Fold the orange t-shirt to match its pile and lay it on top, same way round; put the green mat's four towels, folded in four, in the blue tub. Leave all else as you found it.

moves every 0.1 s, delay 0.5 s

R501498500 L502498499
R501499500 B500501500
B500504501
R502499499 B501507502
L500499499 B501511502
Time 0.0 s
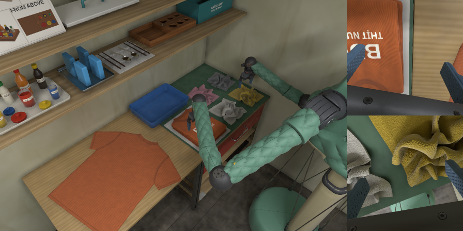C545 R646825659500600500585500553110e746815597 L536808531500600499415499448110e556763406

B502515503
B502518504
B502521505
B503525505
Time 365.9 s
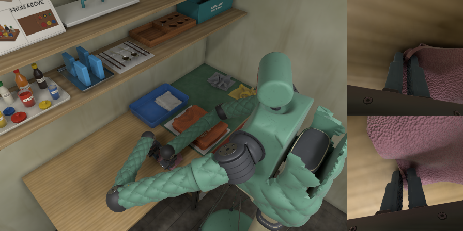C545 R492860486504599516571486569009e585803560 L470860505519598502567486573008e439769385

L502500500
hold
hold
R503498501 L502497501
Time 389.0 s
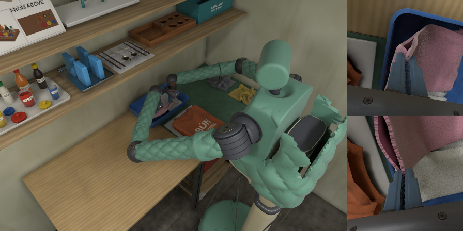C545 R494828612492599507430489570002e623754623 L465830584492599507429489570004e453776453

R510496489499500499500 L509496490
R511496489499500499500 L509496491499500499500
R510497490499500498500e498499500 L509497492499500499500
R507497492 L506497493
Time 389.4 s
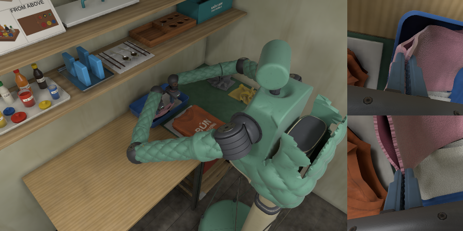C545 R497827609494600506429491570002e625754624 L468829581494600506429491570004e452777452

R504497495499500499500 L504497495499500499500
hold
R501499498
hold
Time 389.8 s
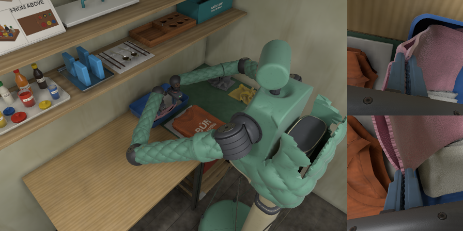C545 R501826605495600505429493570002e627754624 L472828577495600505429493570004e452777450

hold
R499498500 L499498499
R496498502 L496499501
R492499505 L493499505
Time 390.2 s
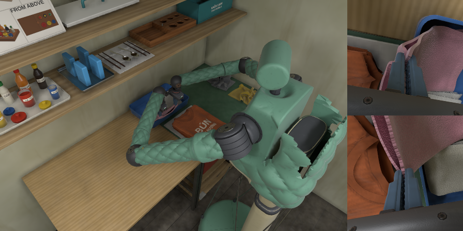C545 R503826603497600504429495571002e628753625 L473828576497600503429495571004e452778449

R489500508499500499500 L490499508499500499500
R484501512498500498500 L485499511499500498500
R481502515 L482499514499500498500
R477504517499500498500 L480500516498500498500
R477506519498500498500 L478501516498500498500
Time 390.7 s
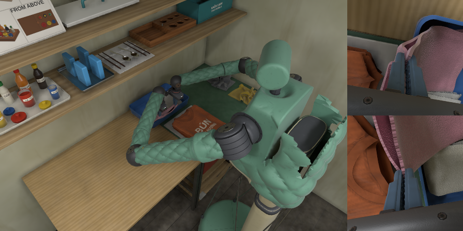C545 R502826603497600503429495570002e627753624 L472828576497600503429495570004e452777450

R476508519497500497500 L478505517497500497500
R475510520497500497500 L477510518496500497500
R475514519497500496500e457503484 L478515518496500497500
R476517519497500496500 L478518517497500496500
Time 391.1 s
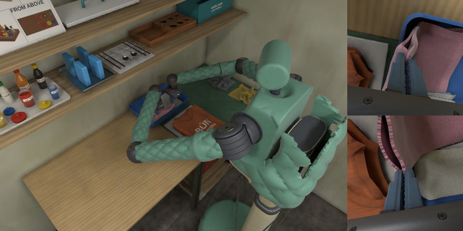C545 R495827610499600501429498570002e619754623 L465828582499600502429498571004e453775456

R477518518497500496500 L479519516497500496500
R479520516496500496500 L480520515496500496500
R481521515496500496500 L483522514496500497500
R483522513497500496500 L485522513497500497500
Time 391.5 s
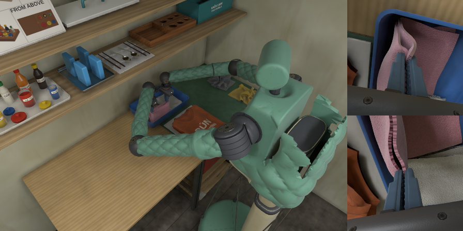C545 R484832619503600496429505570002e606755618 L456832591504600496429505570004e456773467

R487519510498500497500 L488520509498500497500
R490515507499500498500 L491517506498500498500
R494510505 L495512503
R497506502500500499500 L497508502499500500500
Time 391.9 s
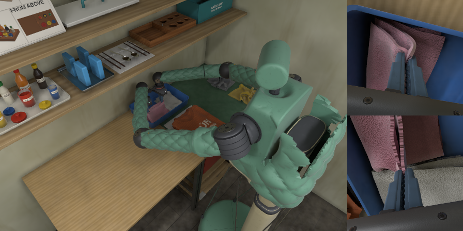C545 R475840626509599491430513570002e594757613 L447840597510599491430513570004e461772476

R499502501 L498504500
R499500499 L500501500
L501500499500500499500
R501499499499500500500
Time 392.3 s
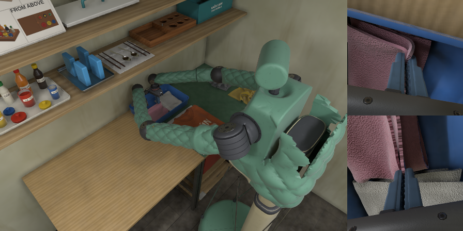C545 R468850632514598486430520569002e578759603 L441850603514598486431520569004e469770490

hold
hold
hold
R501498498500500500510 L501497498500500500510
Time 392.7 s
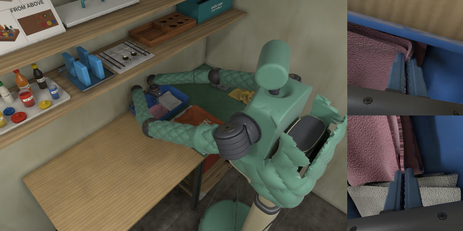C545 R467851633515598486431520569002e576760601 L440853603514598486431520569004e471770492

L501497499500500500509
R501498499 L501498499
L501498499500500500497
L500498498500500500493
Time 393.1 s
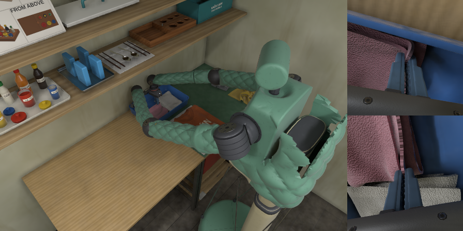C545 R467852633515598485431521569002e576760601 L440853603515598486431521569004e471770492

hold
L501498498500500500507
hold
hold
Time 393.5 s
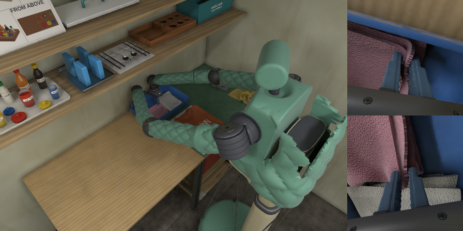C545 R467852633515598485431521569012e576760601 L440853604515598486431521569010e471770492

hold
R500497499501500500514 L501497498500500500514
L500497499
R500497499500500500524 L500497500501500500510
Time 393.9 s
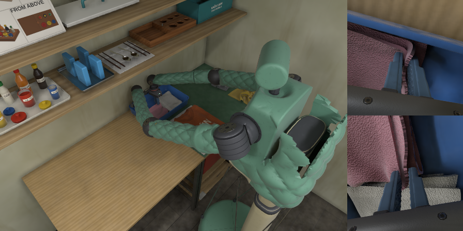C545 R467852633515598485431521569012e576760601 L440853604515598485431521569013e471770492

R499496500 L500496500
R498492501500500500503 L498493500500500500503
R498486502501500501500 L497486502500500501500
R499479502502500502500 L498479502502500502500e502487512
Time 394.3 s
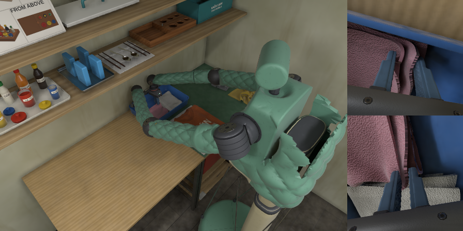C545 R467852633515598486431521569020e576760601 L440853604515598485431521569027e471770493

R502473498505500505500e507490509 L502472498505500505500e489493492
R507469493508500508500 L506468493508500508500
R512468489509500509500 L511468488508500509500
R514471485507500508500 L515472485507500508500
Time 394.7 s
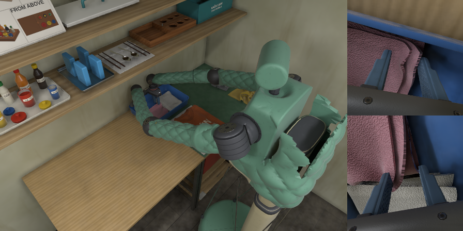C545 R466849634514598486431520569039e575758601 L439850605514598486431520569040e471768494

R515477484505500506500 L516477484506500506500
R515483484504500505500 L515483485505500504500
R513489487503500503500 L512489488503500503500
R509493491502500502500 L509493491502500501500
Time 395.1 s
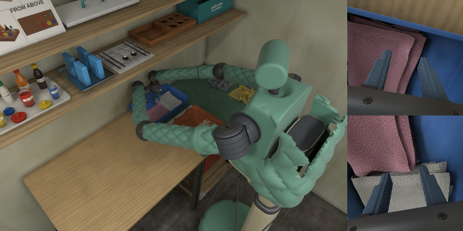C545 R468839633506600495429508570039e585755609 L440840603506600494430508571040e463768484

R505496496 L504496495
L502497498
L501497499500500500500
hold
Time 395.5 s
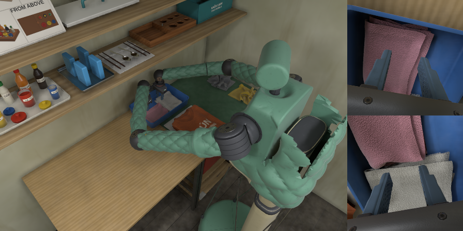C545 R474830626497600503429496570039e600752617 L447831597497600503430496571040e456770469

hold
hold
R501497499 L501498499
hold
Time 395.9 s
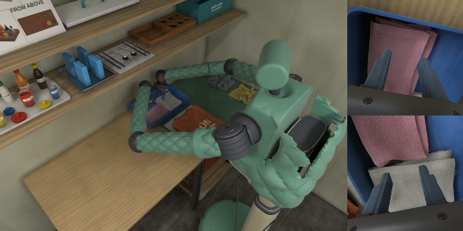C545 R475829625496600504429494570039e604752619 L448830596496600504429495571040e454770466

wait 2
R500498498
R502499495499502500500
R504500489499505500500 L501498499
R508501484499508499500e497517492
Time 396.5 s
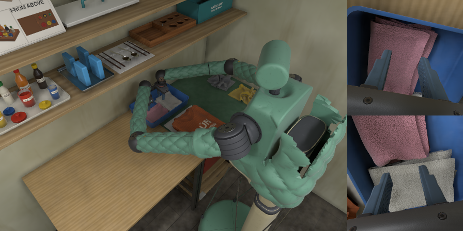C545 R476829625496600504429494570039e604752619 L448830596496600504429495571040e454770466

R511502480498512499500e500526489
R514503477497516499500e504531488
R516500476498518499500e506532487
R518499478499519499500e508533486
R520497481499521499500e510533485
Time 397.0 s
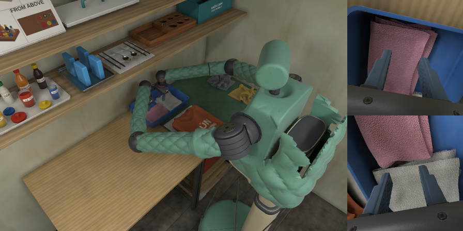C545 R477829621497600503434496575039e605755618 L448830596496600504429495571040e454770466

R521496484499521499500e511532485
R521495487499520499500e511528486
R520495490500518499500e510525487
R517495494500515499500e507519489
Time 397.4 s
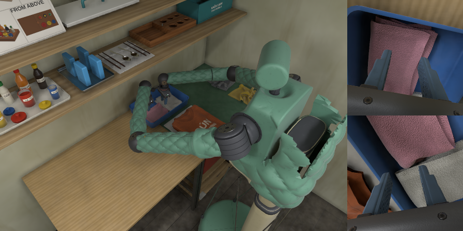C545 R482830613498600501452499588039e609764616 L449830596496600504429495571040e454771466

R513496496500512500500e503514491
R509497498500508500500e500509493
R504498498
hold
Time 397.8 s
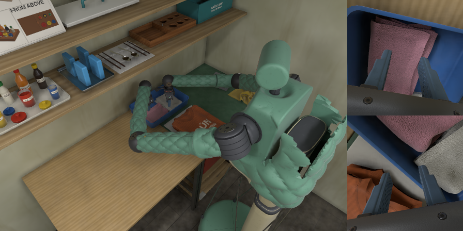C545 R492829607500600500484500599039e619780609 L449830596496600504429495571040e454770466

hold
R500498499
hold
B500499498
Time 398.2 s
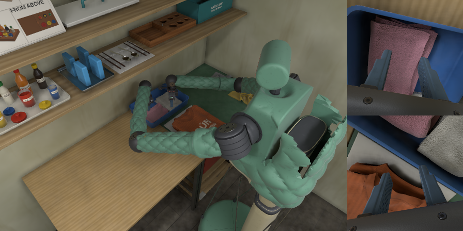C545 R496828606500600499496501600039e623784607 L449830596496600504429495571040e454770466

B500499492
B499500483
B497500471
B496500461
B495499450
B495499442
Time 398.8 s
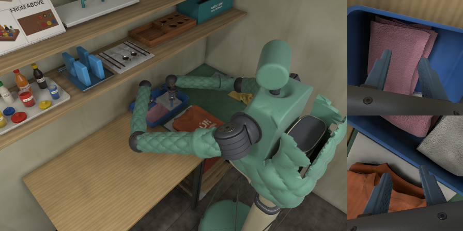C545 R497828606500600500496500600039e623784607 L449830596496600504430495571040e455770467

B494499436
B493499428
B493499425
B493499422
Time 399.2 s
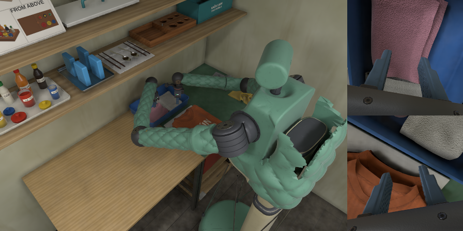C545 R510828614500600500504500600039e637784606 L462830608497600504436495576040e458770479

B492499419
B492499420
B493499423
B493499427
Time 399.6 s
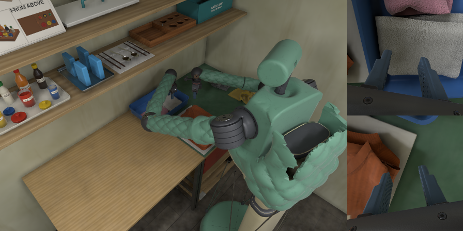C545 R547828630500600500523501597039e670784597 L499830633497600504451495587040e469770507

B494499433
B495499439
B495500448
B495500456
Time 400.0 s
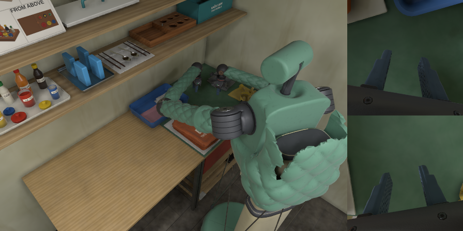C545 R595828639499600500545501589039e707784578 L549830654498600505473495596040e491770538

B497499469
B498499479
B499500489
hold
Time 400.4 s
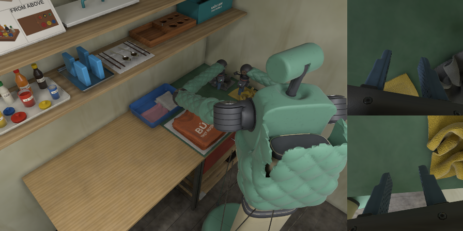C545 R637828638499600500562501578039e734784556 L595830661499600505493495600040e514770559

R498498499500500499500
R499498499
hold
hold
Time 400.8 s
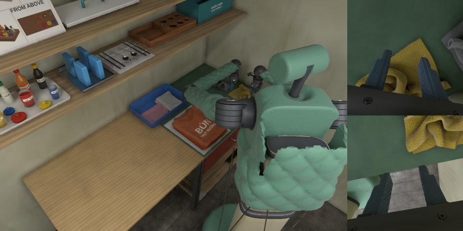C545 R658828633499600500570501571039e746784542 L618830661500600505503495600040e528770568

hold
hold
hold
R499500499 L499499500500502500500
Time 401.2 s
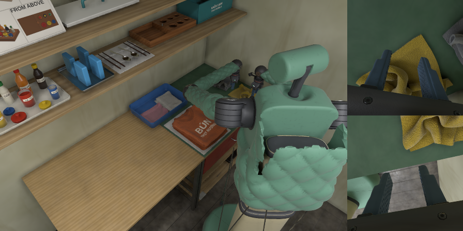C545 R659828633500600500570500571039e746784542 L619830662500600505504495600040e529770569

R500501499500499500500 L500500501500504500500
R500504500 L501502504500507500500
R500507501501498499500 L502504506500511500500
R500511501501497499500 L502506508500514500500
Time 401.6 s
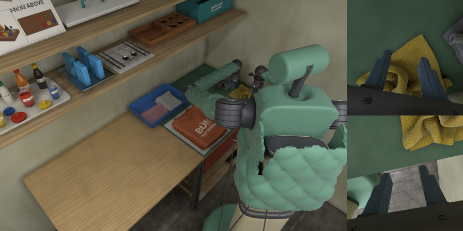C545 R659828633500600500570500571039e746784542 L619830661500600505504495600040e528770569

R501512502501497499500 L502508509501516500500
R501513503501497500500 L501509509501518499500
R501513503501496500500 L501510508500519499500
R501513502501496499500 L502510507500518500500
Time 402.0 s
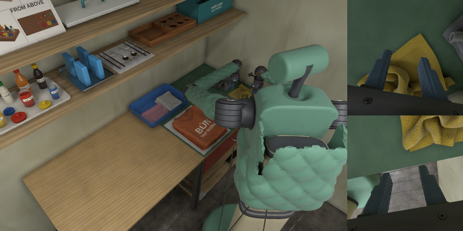C545 R659829634500600500570500572039e746784542 L619831663500600505510495599040e529770569

R501513501501497499500 L502511505501518500500
R501514501501497499500 L501512504501516500500
R501514502502496499500 L500512503500514500500
R500513502502496499500 L500513503500511500500
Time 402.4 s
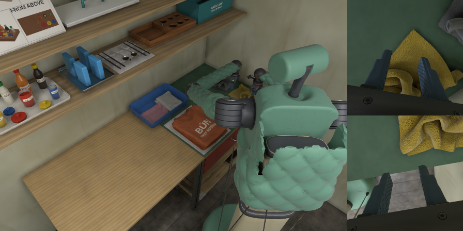C545 R660835635501600501567499575039e745785541 L621835667502600505532495594040e533769571

R500512502501497500500 L500514502501509500500
R500511502501497500500 L500513501501507500500
R501509501 L499511500500506500500
R500505500500499499500 L499507500500504500500
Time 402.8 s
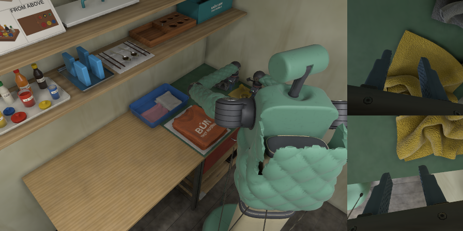C545 R661841636502600502563497578039e745786541 L622840670503600504556495583040e536769572

R500502500500499499500 L500504499
R500500500 L499501499500501499500
hold
hold
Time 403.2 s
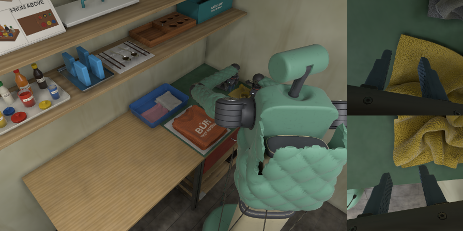C545 R661847637502600504558495581039e744787540 L622847671503600504567495574040e540770572

R499498499 L500498498
hold
hold
R498499499
